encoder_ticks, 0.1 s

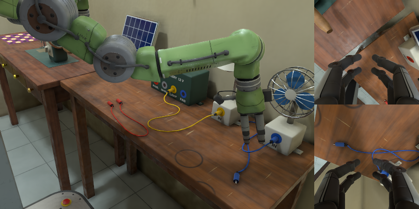R joints 41 2 41 60 145 106 69, 472 -539 98, 19 -18 -97, 80 60 4, 28, tips 19 -22 146, 18 22 147, -18 22 147, -18 -22 147. L joints 23 -27 78 53 136 125 -106, 447 354 135, 6 2 -100, 78 -63 3, 24, tips 18 20 147, 18 -20 147, -18 -20 147, -18 20 146. Torso joints 750. Base. Camera -147 -829 522, 59 66 -47, 76 -66 2
2511,2072,2512,2728,3703,3254,2837,28,19,-22,146,18,22,147,-18,22,147,-18,-22,147,2313,1740,2937,2647,3600,3467,845,24,18,20,147,18,-20,147,-18,-20,147,-18,20,146,750,0,0,2048

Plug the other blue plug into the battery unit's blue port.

2530,2042,2505,2780,3705,3268,3037,27,19,-21,147,18,22,147,-18,22,147,-18,-21,147,2313,1740,2937,2648,3600,3467,845,24,18,20,147,18,-20,147,-18,-20,147,-18,20,147,750,0,0,2048
